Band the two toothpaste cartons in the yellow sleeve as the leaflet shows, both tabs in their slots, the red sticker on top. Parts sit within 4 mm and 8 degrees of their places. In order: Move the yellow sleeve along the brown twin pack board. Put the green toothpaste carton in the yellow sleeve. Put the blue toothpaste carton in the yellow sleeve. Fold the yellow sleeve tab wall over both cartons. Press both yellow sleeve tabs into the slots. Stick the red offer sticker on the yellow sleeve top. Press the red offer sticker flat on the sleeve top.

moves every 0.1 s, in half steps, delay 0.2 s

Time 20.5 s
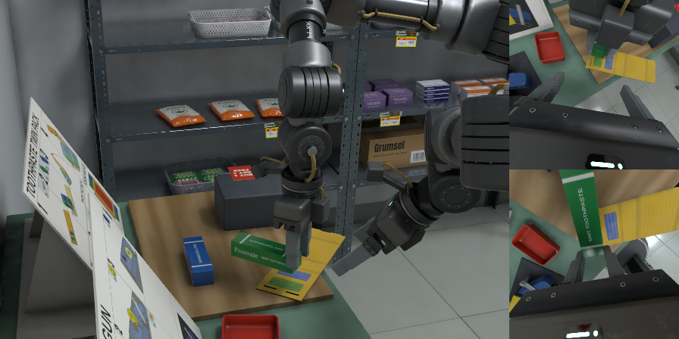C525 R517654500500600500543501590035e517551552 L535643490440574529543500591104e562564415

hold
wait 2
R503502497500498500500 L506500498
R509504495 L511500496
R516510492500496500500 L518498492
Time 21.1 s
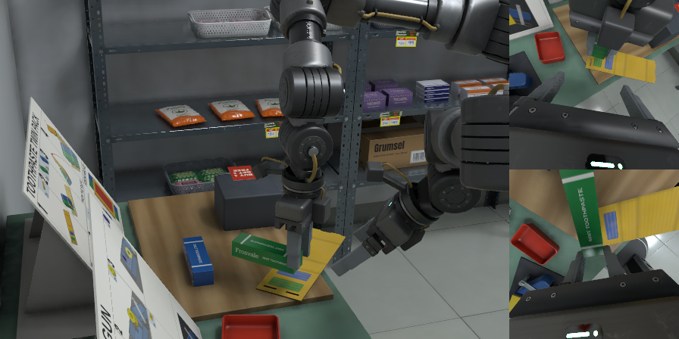C525 R517654500500600500543501590035e517551552 L535643490440574529543500591104e562564415

R524514490502494499500 L525498487
R527518487502494499500 L530500484
R527518487500494500500 L531500485
R523520488 L523500488
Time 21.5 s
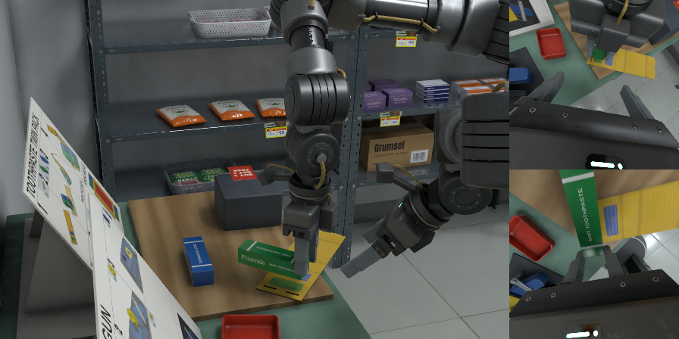C525 R520656498500600500540500592035e517553550 L539643488440574529543500590104e562563415

R518524492500496500500 L515500495
R509526495 L508500497
R506524498
R502516499
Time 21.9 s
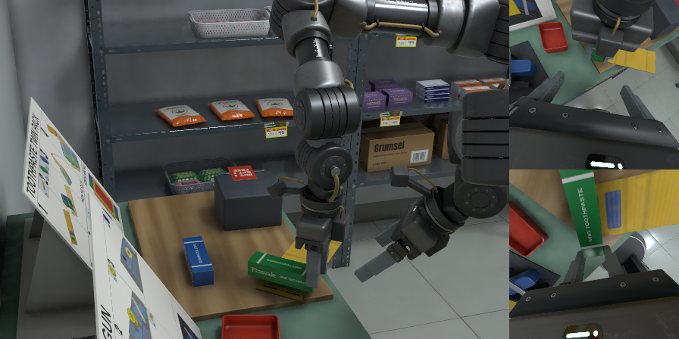C525 R525661496500600500537500593035e517556546 L544643486440574529543500590104e562562415

R500508500500500500511
R500504500
hold
R500502500
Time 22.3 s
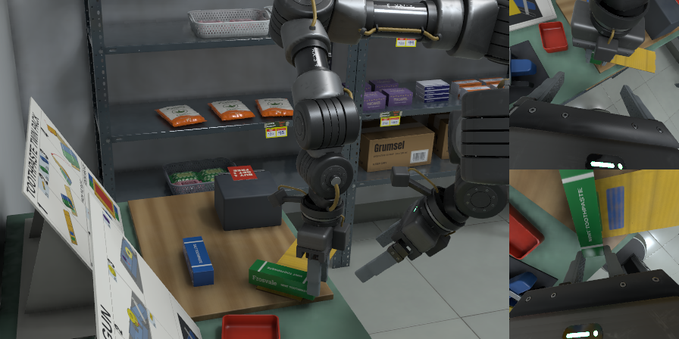C525 R525664496500600500537500593035e516559545 L544643486440574529543500591104e562562415

hold
hold
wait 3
R500488500 L496506501
R499476503e503476501 L491514505
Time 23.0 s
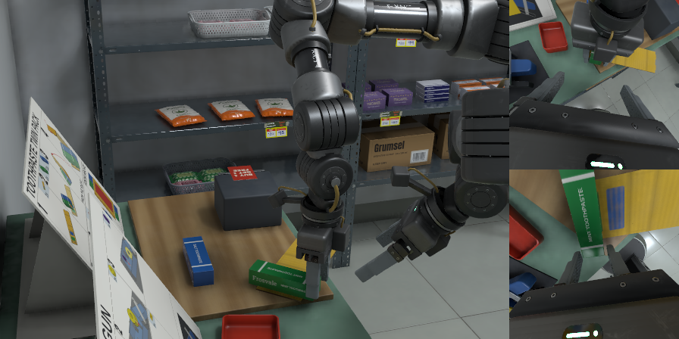C525 R525664496500600500537500593046e516560545 L544643486440574529543500590104e562562415

R489462506500506500500 L482528508
R474456511500514500510 L475540513
R452460520500526500500 L469544515e500544494
R429470528500536500500 L469542515
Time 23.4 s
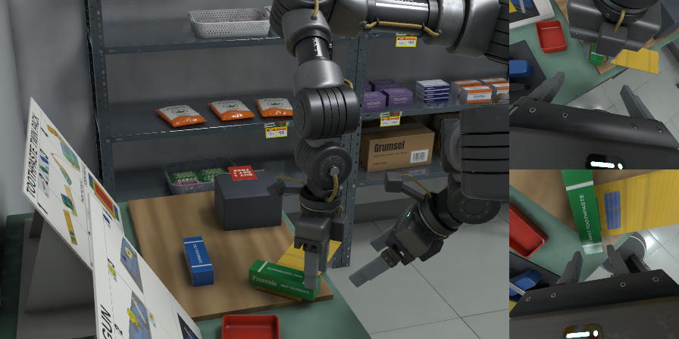C525 R523659496500600500539500592046e517556546 L541647487440574529542500591104e562566414

R411480536500546500500 L476534510
R404488540500550500500 L485522507
R402494541500550500500
R402494541500550500500 L500502500
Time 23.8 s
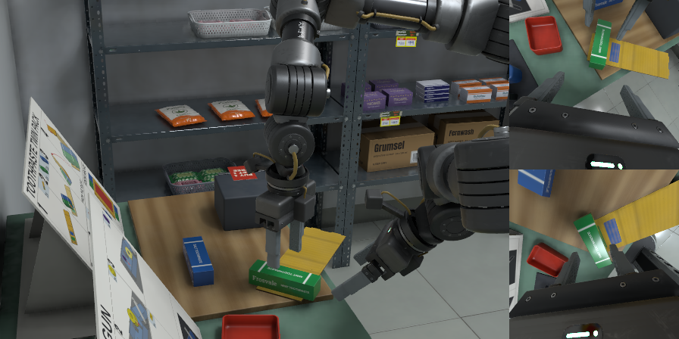C525 R508653502500600500563500578056e517552553 L536655490440574529542500591104e563574413

R400494542500552500500
R402494541501552502500e499508496
R409494537501548502500
R423494530501540502500
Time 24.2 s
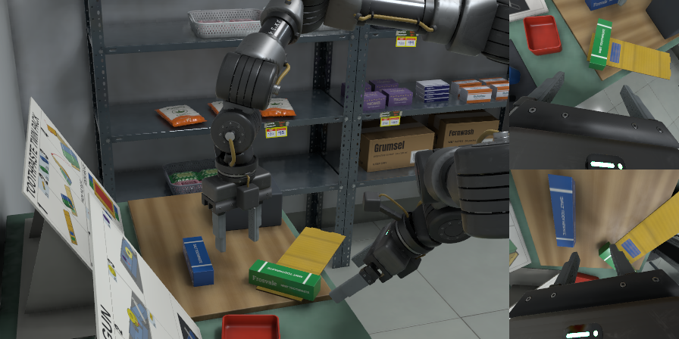C525 R488652511501600500586499551056e517554558 L535656490439574529543500591104e563576413

R448496521501528502500
R467498515501516502500
R484498508500508500500
R494500502
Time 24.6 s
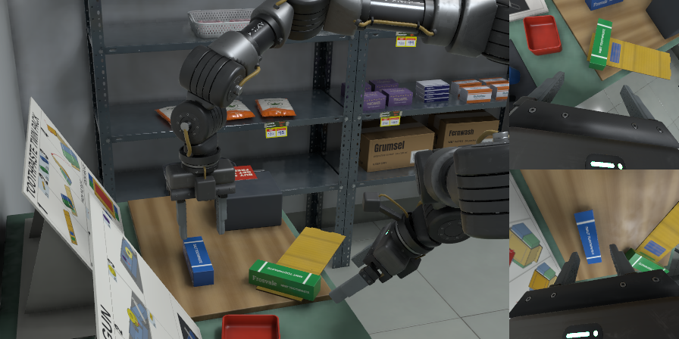C525 R474651517500600500596500527056e516556555 L535656490440574529543500591104e563576413

R497500499
L500500500
hold
hold
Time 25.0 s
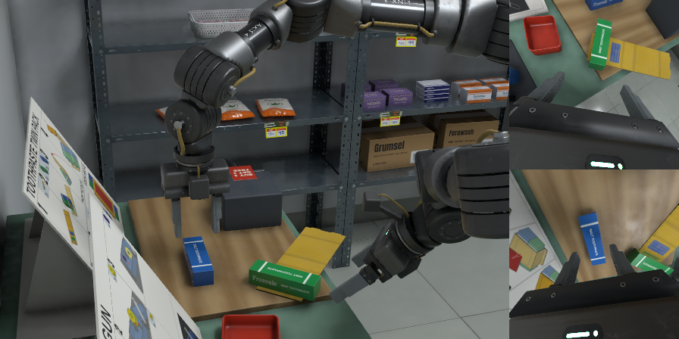C525 R472651517501600500597499525056e516557554 L535656490440574529543500590104e563576413

hold
R500508500
R500520500501500502500
R500536500
R500546500
R500548500
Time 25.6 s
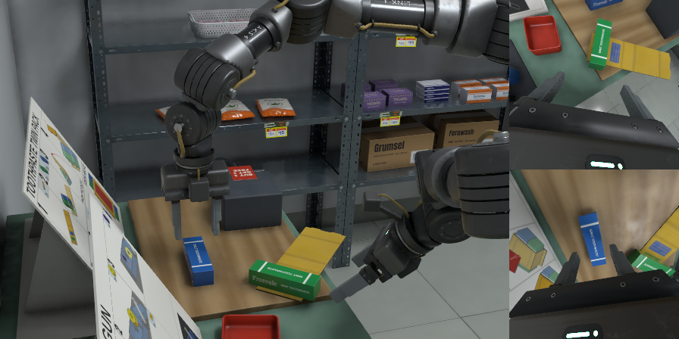C525 R473653517500600500597500525056e516558554 L535656490440574529543500591104e563576413

R500544500
R500530500
R500518500501502502474
R502508499
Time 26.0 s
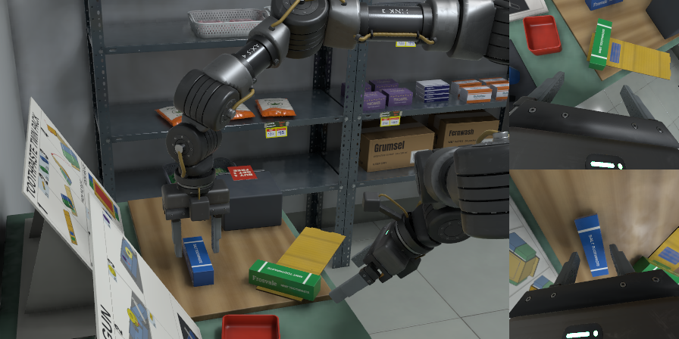C525 R472662517500600500597500525056e516565552 L535656490440574529543500591104e563576413

R502504499500500500500
hold
hold
hold
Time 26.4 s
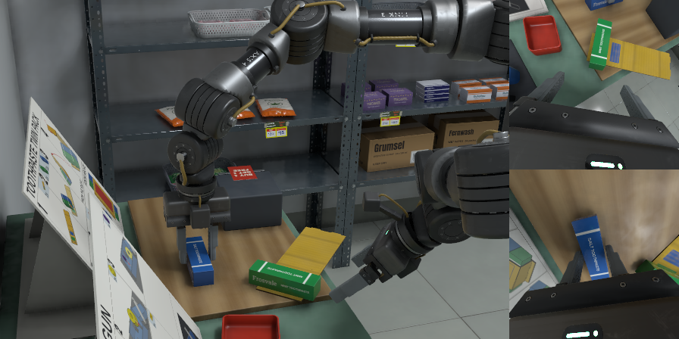C525 R473665517500600500597500524036e516567552 L535656490440574529543500590104e563576413

R500500500500500500492
hold
R500500500500500500504
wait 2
R500490500
R502474499500498500500
R512452498500494500500
R528438497500486500500e503446528
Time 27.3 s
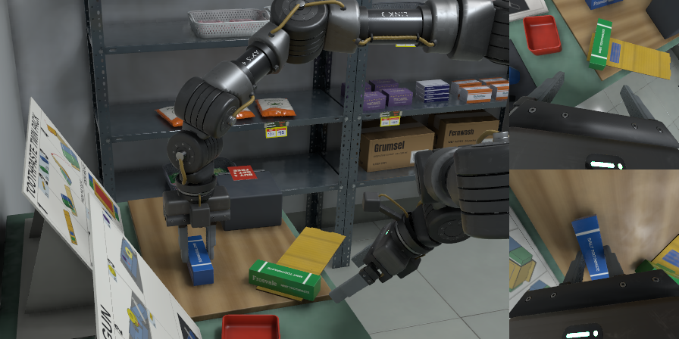C525 R472663517500600500597500525035e516566552 L535656490440574529543500591104e563576413

R552432498500472500500e506434538
R572438495500458500500
R591456495499448498500
R605474492499440498500
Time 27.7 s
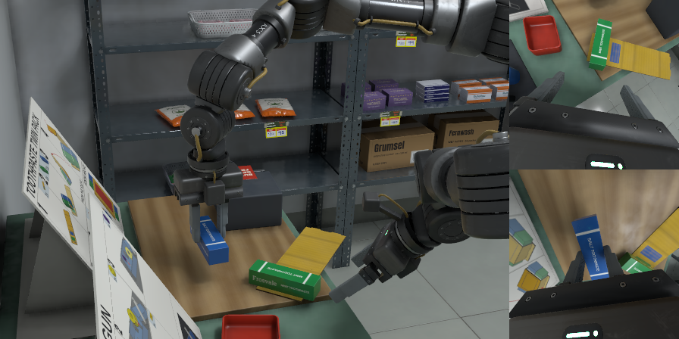C525 R480652517499600500592501538035e516557558 L535656490440574529543500590104e563576413

R611496491501438497500
R608510489502438499500e504488511
R598524491499444498500e501496504
R582528494499452498500e499506496
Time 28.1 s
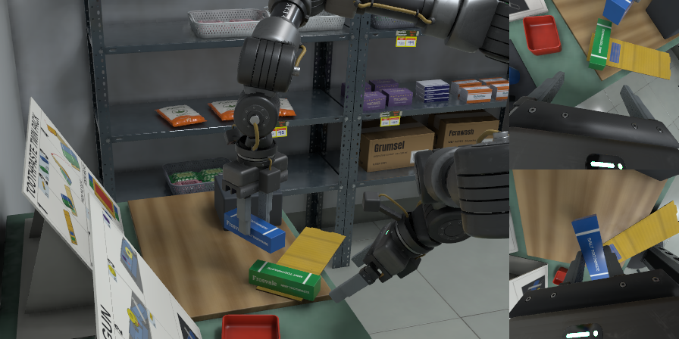C525 R501648515499600500569501572035e518549566 L535656490440574529543500591104e563576413

R558526498499468498500
R535518497500480500500
R516510497
R508504499500496500500
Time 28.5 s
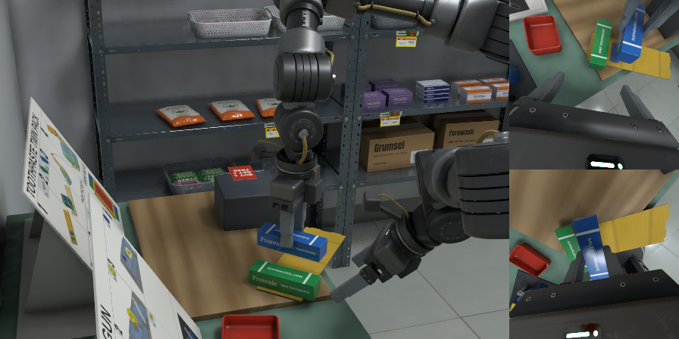C525 R515653514499600500545501589035e518549566 L535656490440574529543500590104e563576413

hold
hold
hold
hold
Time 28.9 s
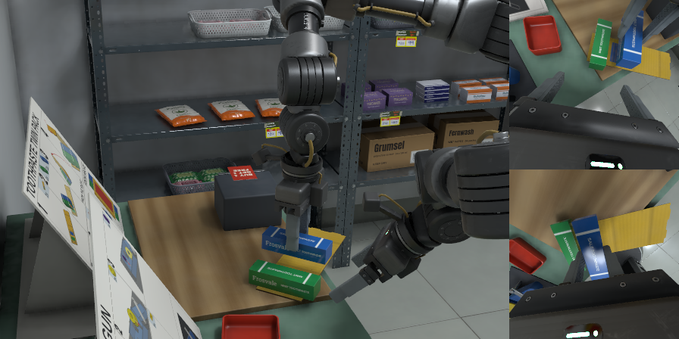C525 R517653514499600500543501590035e518550565 L535656490440574529543500590104e563576413

hold
R499506498
R499516498502500499500
R500530500
R500538500
R500538500e495538497
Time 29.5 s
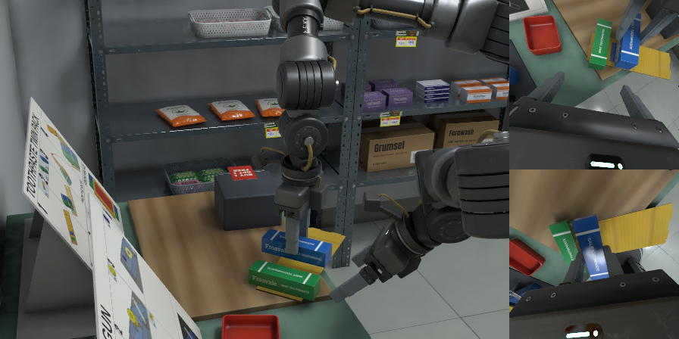C525 R517656514500600500543500590035e518551565 L535656490440574529543500591104e563576413

R500532500e496544508
R500520500
R500512500500500500510
R499504498500500500505
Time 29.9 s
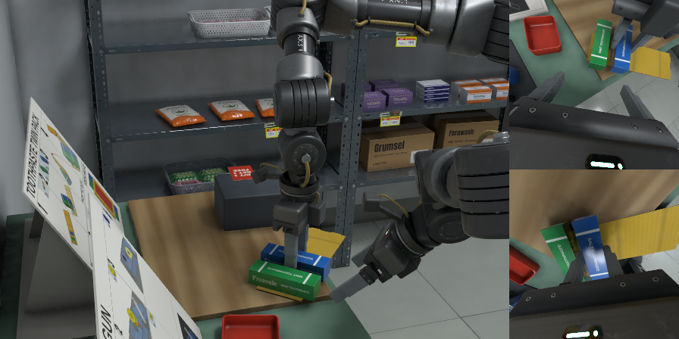C525 R517663514500600500543500590035e517559564 L535656490440574529543500591104e563576413

hold
hold
hold
hold
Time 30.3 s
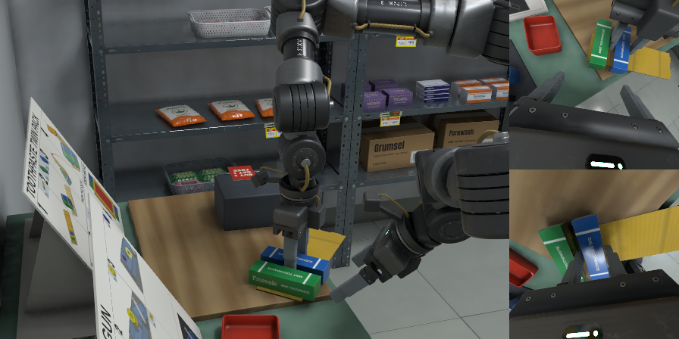C525 R517664514500600500543500590040e517561564 L535656490440574529543500590104e563576413

hold
R500488500 L497500509
R501474502500498500500 L492500521
R504460507500490500500 L488500534
R508456518500478500540 L485498539
R515462531500458500540 L489498535
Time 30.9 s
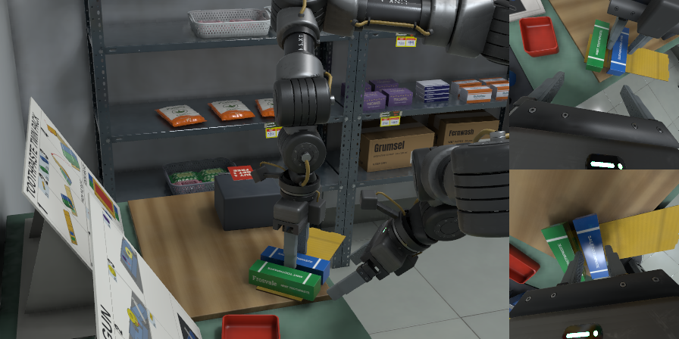C525 R517661514500600500542500591040e517559565 L534656493440574529543500590104e563576415

R520474542500440500540 L490498528
R526490553499426498540e512482549
R528500560499418498534e514494554 Le503508501
R529506562500414500500e515516565 L500500500
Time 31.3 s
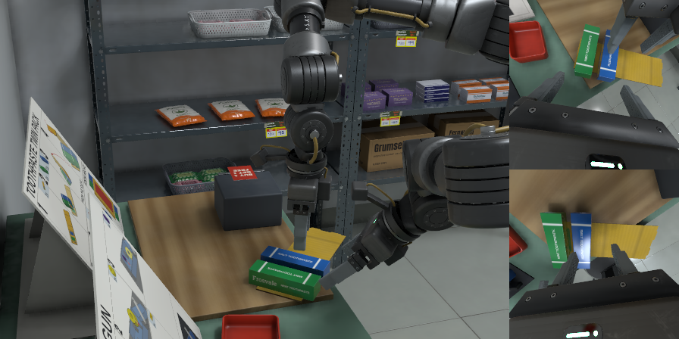C525 R520654521499600500510500600068e519553571 L532656499440574529543500590104e562577421

R529508562500414500500e518522566
R530508564500412500500
R529508562500414500500
R527508556500422500500
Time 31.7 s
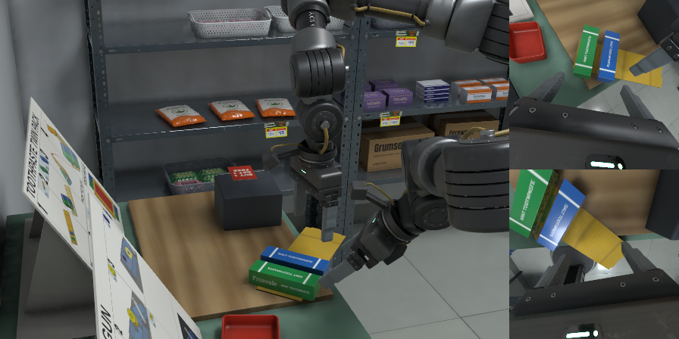C525 R526655533500600500451500587095e522555584 L532656500440574529543500591104e562578422

R522506547502434499500e521522550
R515504533502452499500e516522543
R511502520500470500500
R505502509500484500500
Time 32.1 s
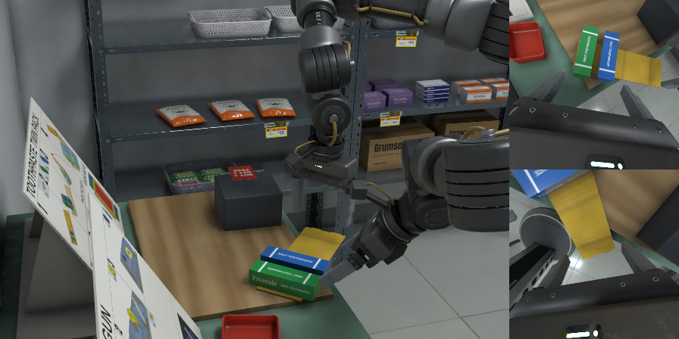C525 R531657545500600500413500549095e527559598 L532656500440574529543500590104e562578422

hold
R501500502
hold
hold
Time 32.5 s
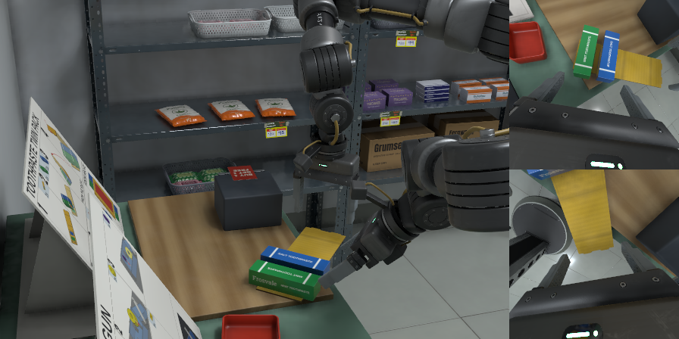C525 R532657546500600500409500542095e528560599 L532656500440574529543500591104e562578422

hold
hold
R500506500 L498506501
R500516500 L494512502
R502532499 L487522506
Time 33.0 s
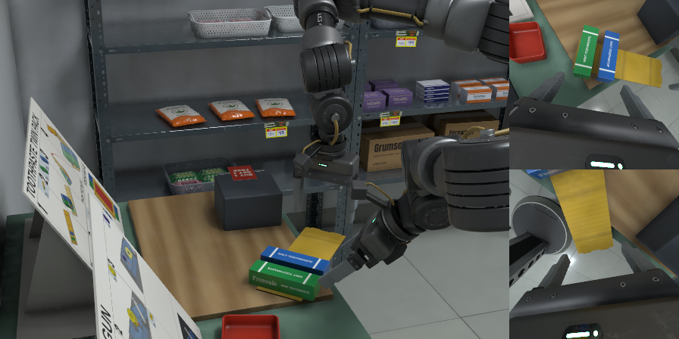C525 R532657546500600500409500543095e528560600 L532656500440574529543500590104e562578422

R502544499 L482530508
R502546499 L480534511
R500538500 L482534510
R501524497 L488524508e502512512
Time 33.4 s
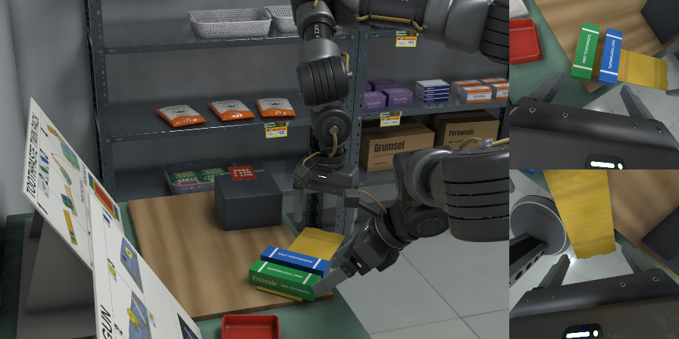C525 R532664546500600500410500543095e527564599 L529661501440574529542500591104e562581422

R500510500498500501486 L493516504498500501461
R500504500
L498504501500500500500
hold
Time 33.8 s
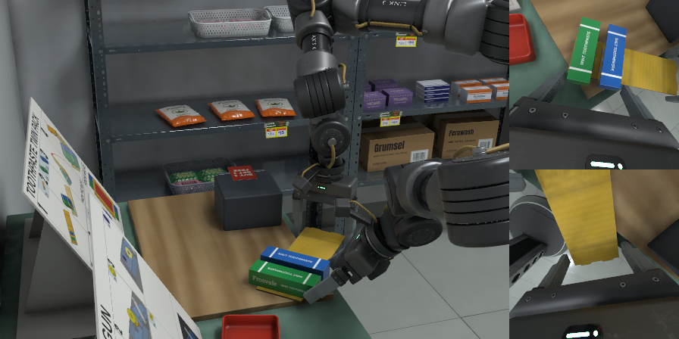C525 R532669546500600500409500543088e527568598 L526666502439574528542501591104e563584424

hold
hold
hold
hold
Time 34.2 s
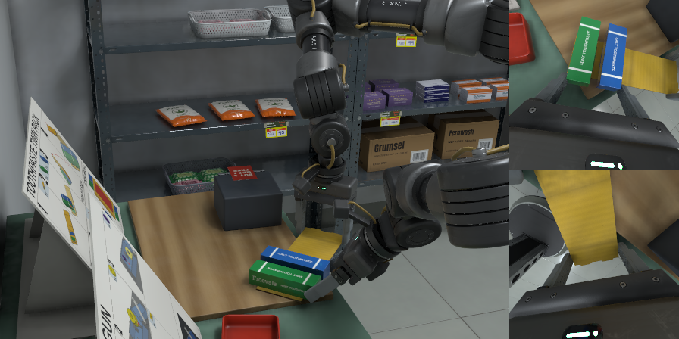C525 R532669546500600500409500543083e527568599 L526666503439574528542500591084e563585425

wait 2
R501494497
R499486498 L502502499500500500505
R498470494
R497454491
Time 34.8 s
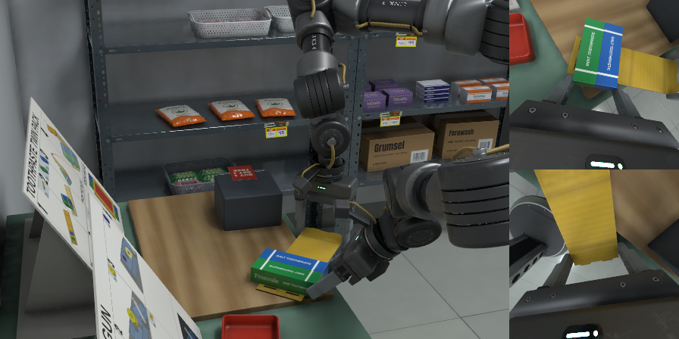C525 R532669546500600500410500543083e527568598 L526666503439574528542500591070e563585425

R492438482e497450491
R489426472
R482422460500500500497
R477424451
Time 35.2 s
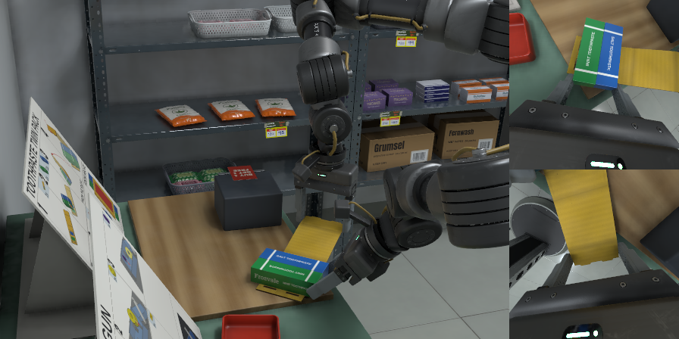C525 R531660545500600500409500543084e527562598 L526666502439574528542500591070e563585424

R472430440
R467440431
R464452423
R463464420
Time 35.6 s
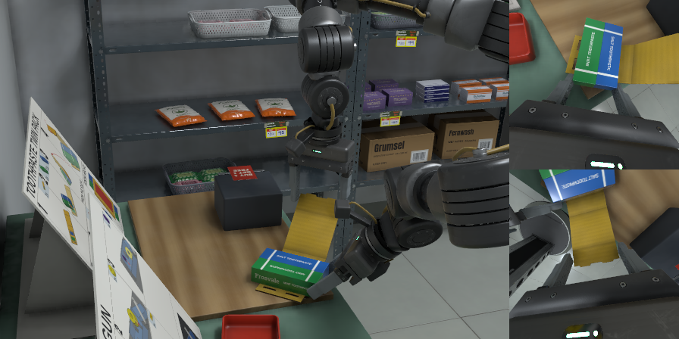C525 R527645536500600500409500543083e525551591 L526666503439574528542500591070e563585424

R464476423
R467486433e489484434
R477494449
R485498467
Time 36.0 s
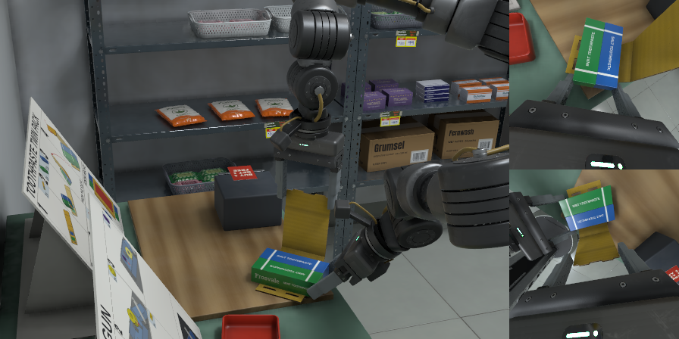C525 R520637521501600500410500543084e521545577 L526666503439574528542500591070e563585425

R493500485
hold
hold
R500502500499500503520
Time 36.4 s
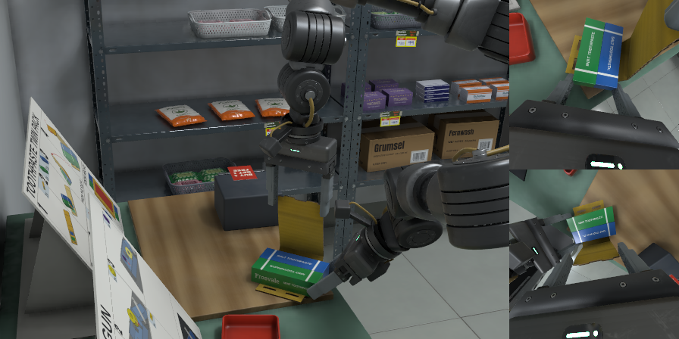C525 R516636513500600500410500543083e520543569 L526666503439574528543500591070e563585425

hold
hold
hold
R501498502500502500500
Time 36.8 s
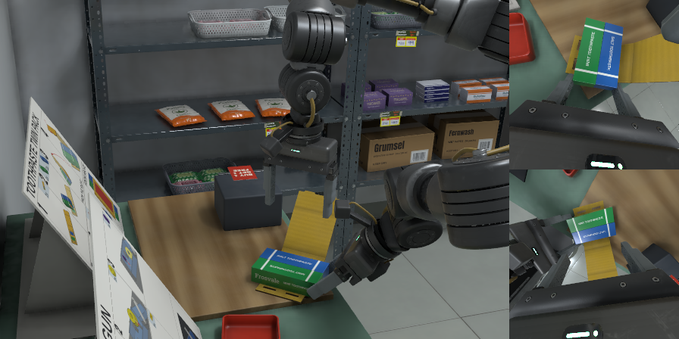C525 R516636513500600500410500543102e520544569 L526666503439574528542500591070e563585424

R507496515500512500500
R516492535500526500500
R530488564500546500500
R540484588500564500500e528482585
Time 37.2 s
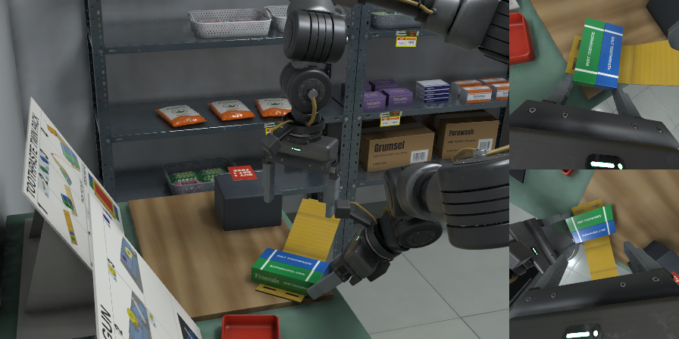C525 R517636515499600500412500548103e520544571 L526666502439574528543500590070e563585425

R546488601500574500500e537476593
R549492602499578498500e543488597
R549502602501580497500e544508601
R547512602501580497500e550520599
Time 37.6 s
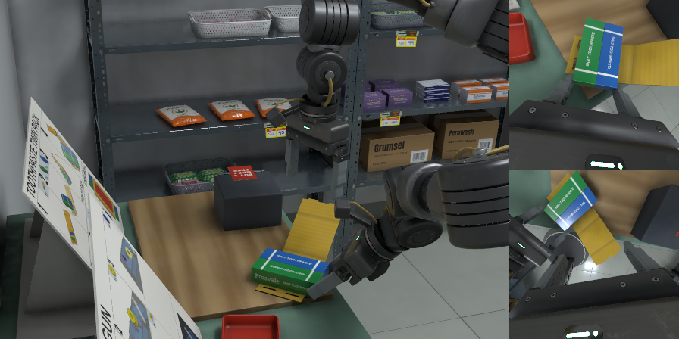C525 R525633533499600500442500581103e526541586 L526666503439574528542500591070e563585424

R545528597502582499500
R542544587500580500500
R537564574500572500500
R528582560502562499500
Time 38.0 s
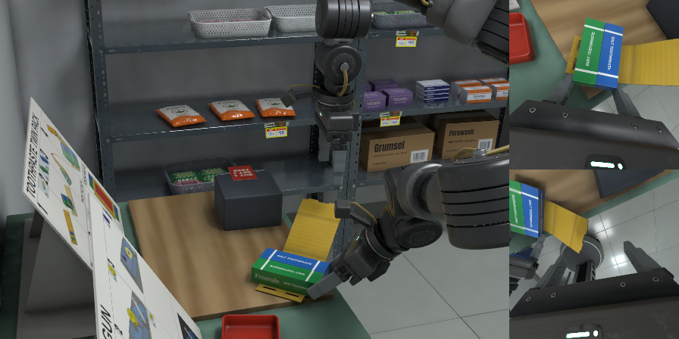C525 R535637552499600500495500600103e535544607 L526666503439574528542500591070e563585424

R517592539502548499500
R508586518502534499500
R497546491500520500500
R484500465500510500500
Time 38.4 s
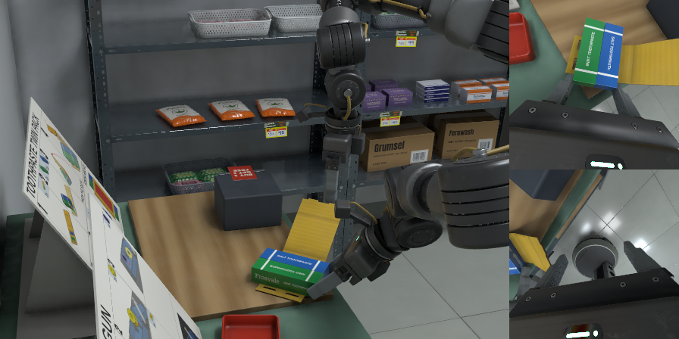C525 R540656564500600500538500593103e541560617 L526666503439574528542500591070e563585424

R472458442
R467438425500502500500
R461440414
R456456405
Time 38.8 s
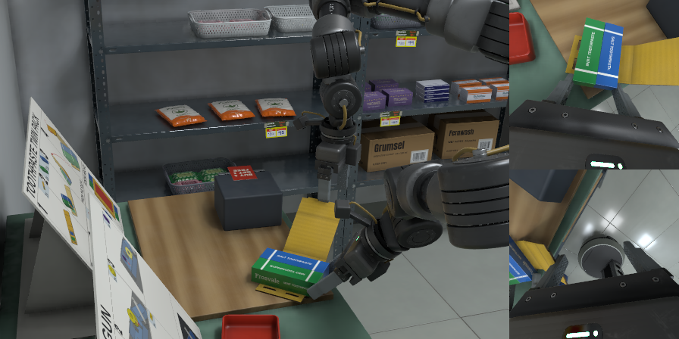C525 R536652556500600500542500591102e536558611 L526666503439574528542500591070e563585424

R452476400e452468400
R451492398e455478395
R455508403
R458520413
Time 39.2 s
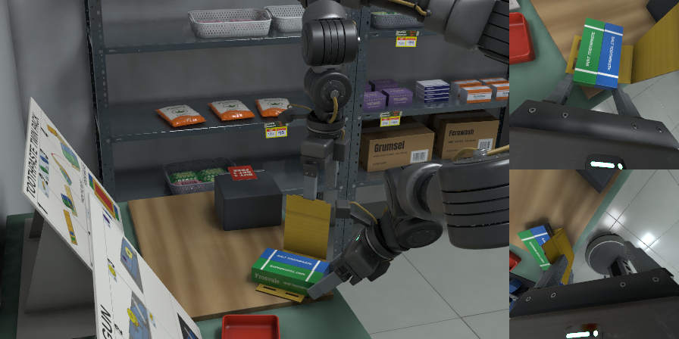C525 R528644537500600500543500590103e527550594 L526666503439574528542500591070e563585424

R465532425
R470538436
R475538445
R477534451
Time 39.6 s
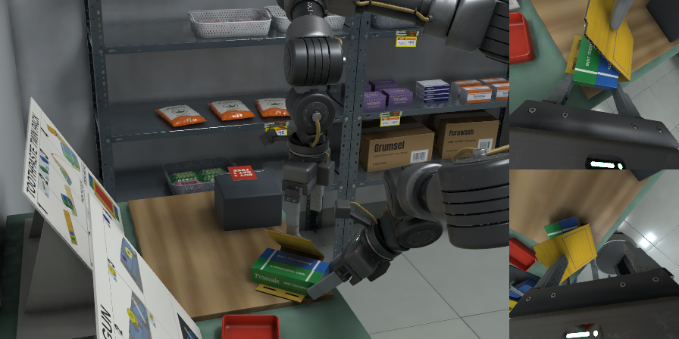C525 R520649520500600501543499590103e520551575 L526666502439574528542500591070e563585425

R479530456
R481528462
R487526473
R492526484
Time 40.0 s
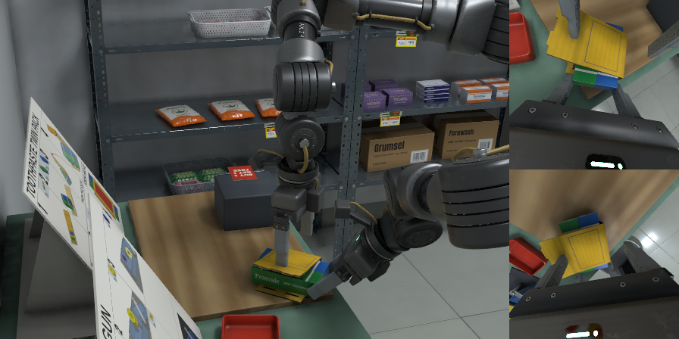C525 R515655510500600501543499591103e517556564 L526666502439574528542500591070e563585424

R497526492
R499526498
R500522500e499508492 L500498500
R500516500 L500494500
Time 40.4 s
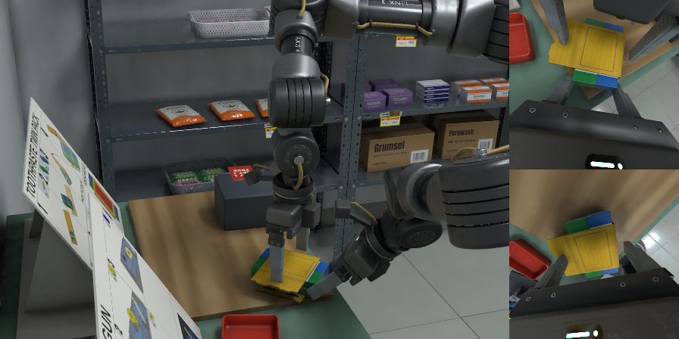C525 R514661507500600500543500590103e516560559 L526666502439574528542500591070e563585424

R500512500 L500490500
R501506502 L500486500
hold
hold
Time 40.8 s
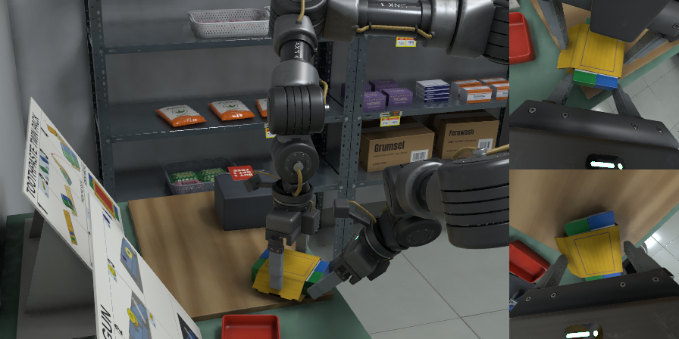C525 R513663507500600500542500591103e516561559 L526665502440575528543500591070e563585424

hold
hold
R501502504502500499496
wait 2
R503502503502500499496
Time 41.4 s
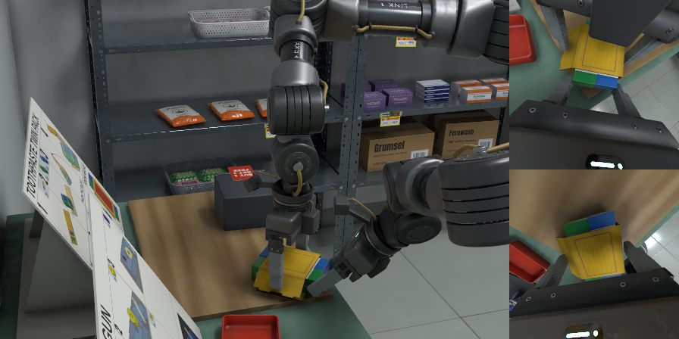C525 R513663507500600500542500591104e516561559 L526664502440575528543500590070e563584424

L500498500
R501502502502500499496
hold
R500500500500500500496
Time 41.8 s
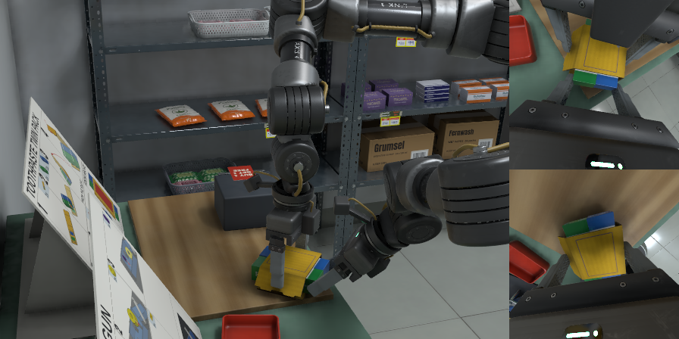C525 R513663507500600500542500591096e516562559 L526664502440575528543500590070e563584424

hold
R500500500500500500496
hold
R500500500500500500496
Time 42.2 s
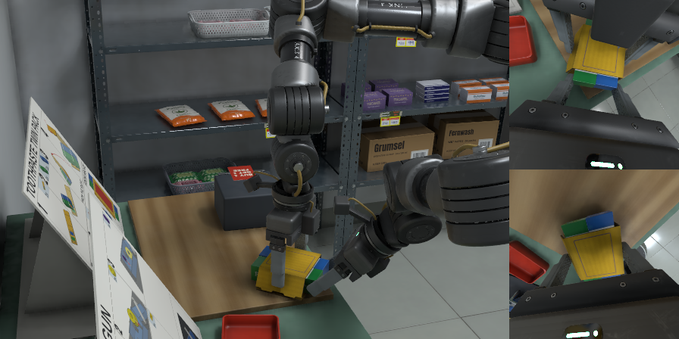C525 R514663507500600500542500591088e516562559 L526664503440575528542500591070e563584424

hold
R502500499500500500496
hold
R502500499500500500496
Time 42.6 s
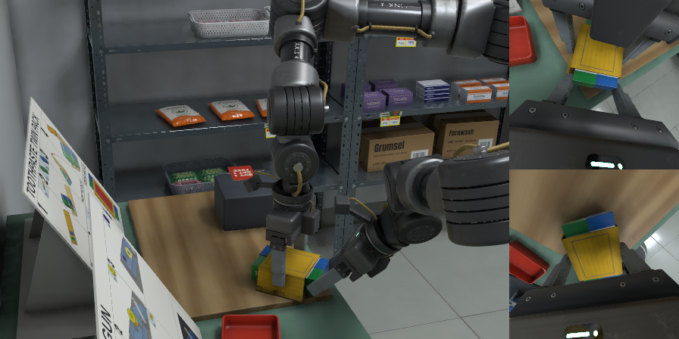C525 R513663507500600500542500591085e516562559 L526664503440575528542500591070e563584424

hold
R500500500500500500496
R500500500500500500505
hold
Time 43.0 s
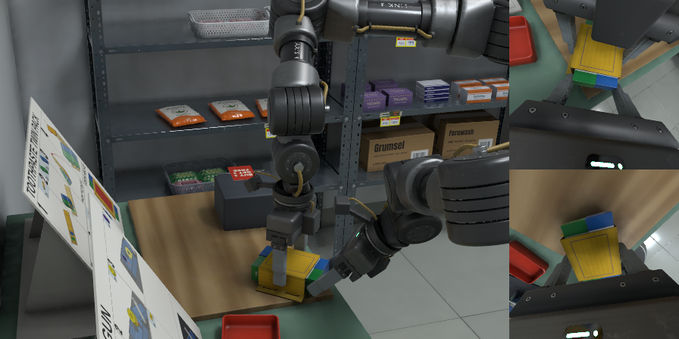C525 R514663507500600500542500591081e516562559 L526664502440575528542500591070e563584424

hold
hold
R499502498500500500507 L499502498
R499506498 L499504496
R500510500 L499508496
